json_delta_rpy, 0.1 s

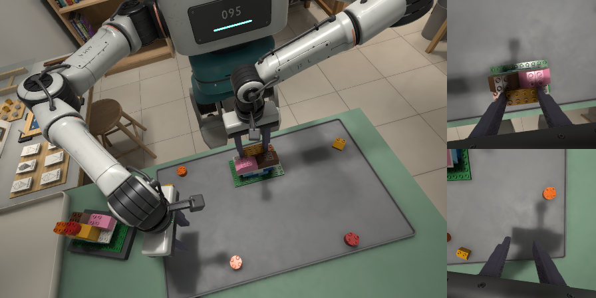R 558 -256 883, 0 0 -100, 98 -19 0, 47. L 365 -20 873, 1 0 -100, 0 -100 0, 62. Base. Camera 718 -97 1470, -54 -1 -84, 21 97 -15

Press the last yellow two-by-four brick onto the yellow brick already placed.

{"left": {"grip": 0.41}}
